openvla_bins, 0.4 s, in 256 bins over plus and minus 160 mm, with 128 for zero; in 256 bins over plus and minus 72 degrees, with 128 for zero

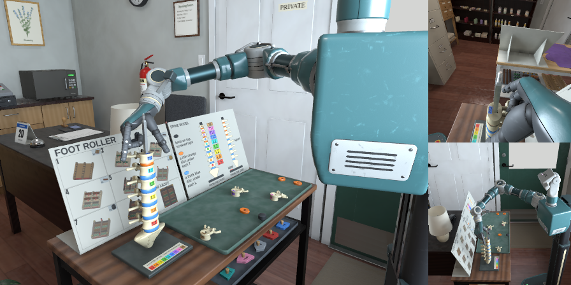R -175 26 780, 30 94 -15, -79 16 -59, 72, tips 15 -12 123, 15 106 124, 6 44 74, -10 40 65, -22 40 57. Base. Camera 522, -1 -96 -27

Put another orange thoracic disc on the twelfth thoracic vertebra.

123 115 130 128 128 128 139 128 141 128 128 119 129 128 128 128 128 128 128 129 127 130 128 128 128
